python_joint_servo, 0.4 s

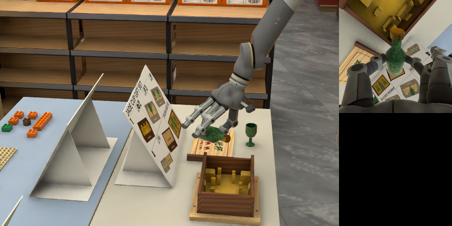R joints 2 26 11 127 58 17 -123, 554 156 153, 29 35 -89, 33 84 43, 45, tips 0 -35 175, 30 98 176, 0 32 178, -30 98 176. Torso joints 814. Camera -161 1518 951, 49 -76 -43, -84 -54 -1
arm.servo_j([0.029, 0.456, 0.189, 2.219, 1.011, 0.302, -2.149])
arm.gripper.move(0.045)
arm.move_thumb(0.000, -0.035, 0.175)
arm.move_index(0.030, 0.098, 0.176)
arm.move_middle(0.000, 0.032, 0.178)
arm.move_ring(-0.030, 0.098, 0.176)
torso.move(0.814)

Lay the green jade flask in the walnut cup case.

arm.servo_j([0.183, 0.484, 0.511, 2.317, 1.080, 0.177, -2.534])
arm.gripper.move(0.030)
arm.move_thumb(0.000, -0.013, 0.168)
arm.move_middle(0.000, 0.000, 0.165)
